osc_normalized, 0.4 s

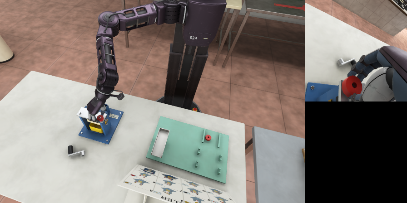R 558 -437 168, 1 2 -100, 76 -65 0, 19, tips 3 24 103, 21 54 105, 5 57 104, -8 34 48, -18 35 43. Base. Camera 960 -182 860, -60 -3 -80, -9 100 3

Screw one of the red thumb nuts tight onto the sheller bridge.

[-0.001, 0.000, 0.002, 0.000, 0.000, 0.000, 0.45, -0.142, -0.190, 0.078, 0.023, 0.091, 0.027, 0.008, 0.105, 0.042, 0.001, -0.006, 0.005, -0.001, -0.001, 0.009, 0.000, 0.000, 0.000]
